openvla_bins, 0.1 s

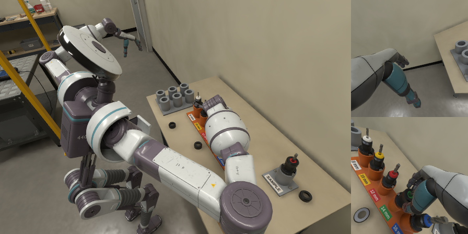R 256 48 1021, 11 74 66, 67 -55 50, 56, tips 21 20 153, 34 96 155, 9 96 155. L -334 -512 1466, 10 73 68, -74 51 -44, 119, tips 22 14 152, 30 -130 154, 6 -130 154. Camera 916, -10 -73 -68

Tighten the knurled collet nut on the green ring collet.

128 128 128 125 108 109 120 128 128 128 128 128 128 128 128 128 128 128 128 128 128 128 255 128 128 128 128 128 128 128 128 128
